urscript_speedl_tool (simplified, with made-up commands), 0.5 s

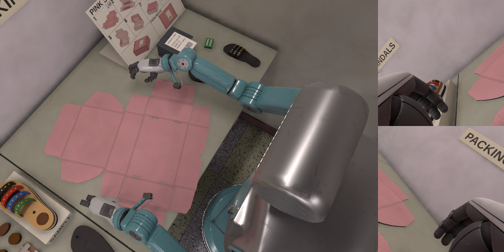R -204 940 607, -46 88 5, -88 -47 10, 38, tips 15 20 124, 21 74 125, 4 74 125. L -309 939 118, -45 88 15, 84 47 -27, 38, tips 15 -20 124, 21 -74 125, 4 -74 125. Base. Camera 1818, -1 92 39, 100 1 0

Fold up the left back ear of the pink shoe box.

right: speedl(in_tool([-0.003, -0.033, 0.092, -0.01, -0.01, -0.01]), a=5)
right: rq_move(154)
right: set_thumb([0.000, 0.000, 0.000])
right: set_index([0.000, 0.000, 0.000])
right: set_middle([0.000, 0.000, 0.000])
left: speedl(in_tool([-0.003, 0.031, 0.094, 0.00, 0.00, 0.00]), a=5)
left: rq_move(154)
left: set_thumb([0.000, 0.000, 0.000])
left: set_index([0.000, 0.000, 0.000])
left: set_middle([0.000, 0.000, 0.000])
set_base([0.000, 0.000, 0.000])
